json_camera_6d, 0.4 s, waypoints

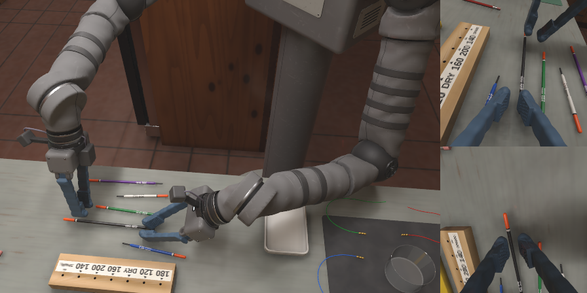R -296 129 798, -2 86 51, 6 -51 86, 14. L -150 175 789, -82 33 47, 8 -75 66, 12. Camera 728, 0 -66 -75
{"right": {"position": [-0.296, 0.129, 0.798], "rotation": [-0.998, -0.043, 0.043, 0.059, -0.506, 0.860], "gripper": 0.014}, "left": {"position": [-0.150, 0.175, 0.789], "rotation": [-0.568, -0.578, -0.586, 0.082, -0.748, 0.658], "gripper": 0.012}}

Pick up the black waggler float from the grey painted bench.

{"right": {"position": [-0.301, 0.149, 0.805], "rotation": [-0.998, -0.044, 0.042, 0.059, -0.507, 0.860], "gripper": 0.014}, "left": {"position": [-0.150, 0.177, 0.792], "rotation": [-0.572, -0.577, -0.583, 0.081, -0.747, 0.659], "gripper": 0.012}}
